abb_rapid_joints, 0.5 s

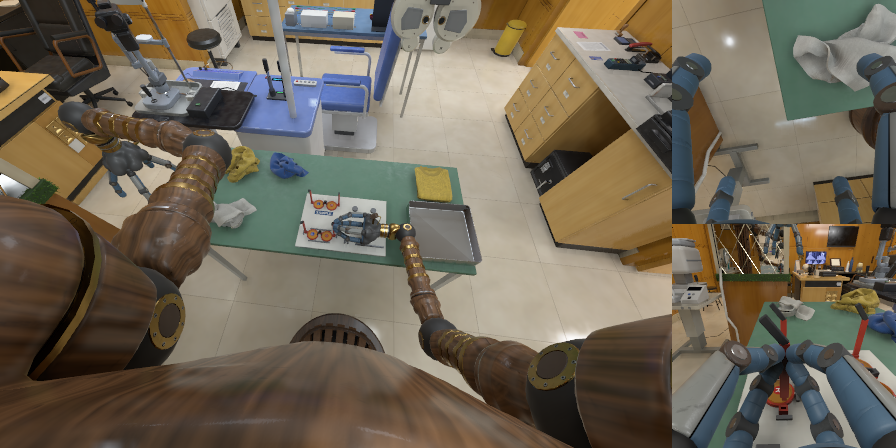R joints 36 7 -47 72 95 -81 32, 556 76 114, -1 100 -3, 71 -2 -70, 8, tips 0 -13 179, 14 3 180, 2 15 179, -13 -2 179. L joints 16 69 80 72 -67 -93 41, 551 805 262, 0 0 -100, 59 -81 0, 195, tips 0 110 179, 110 0 179, 0 -110 179, -110 0 179. Torso joints 520. Camera 102 14 947, 48 7 -87, 15 -99 0
T_ROB_R: MoveAbsJ [36.4,7.3,-47.1,72.3,95.5,-81.2,32.0], vmax, fine, tool0;
T_ROB_R: g_MoveTo 8.1;
T_ROB_R: Set_thumb [0.0,-12.7,178.9];
T_ROB_R: Set_index [14.0,2.8,179.7];
T_ROB_R: Set_middle [2.0,15.0,179.3];
T_ROB_R: Set_ring [-12.9,-2.4,179.1];
T_ROB_L: MoveAbsJ [15.7,68.9,79.6,72.0,-66.5,-92.8,40.8], vmax, fine, tool0;
T_ROB_L: g_MoveTo 195.4;
T_ROB_L: Set_thumb [0.0,109.7,178.9];
T_ROB_L: Set_index [109.7,0.0,178.8];
T_ROB_L: Set_middle [0.0,-109.8,178.8];
T_ROB_L: Set_ring [-109.8,0.0,178.8];
Set_torso [519.8];

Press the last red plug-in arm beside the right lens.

T_ROB_R: MoveAbsJ [36.1,7.4,-47.0,71.0,95.3,-81.1,30.7], vmax, fine, tool0;
T_ROB_R: g_MoveTo 0.0;
T_ROB_R: Set_thumb [0.0,-6.3,175.8];
T_ROB_R: Set_index [3.1,-0.1,173.7];
T_ROB_R: Set_middle [0.1,5.9,174.4];
T_ROB_R: Set_ring [-3.5,0.0,174.3];
